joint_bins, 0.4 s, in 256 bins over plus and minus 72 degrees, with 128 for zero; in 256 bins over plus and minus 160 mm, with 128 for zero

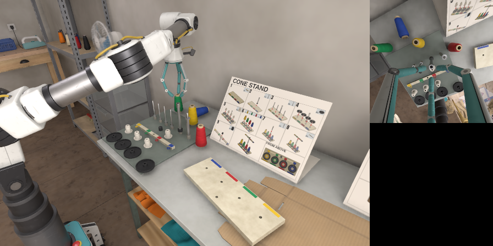R joints 118 32 -105 60 -73 96 -9, 675 -194 221, 0 0 -100, -82 -58 0, 32, tips 0 -23 199, 20 11 200, -20 11 200. Torso joints 278. Base. Camera 73 -961 630, 55 67 -50, 75 -66 -6

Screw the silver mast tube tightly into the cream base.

123 130 127 132 126 122 129 48 128 128 128 128 128 128 128 128 128 128 128 128 128
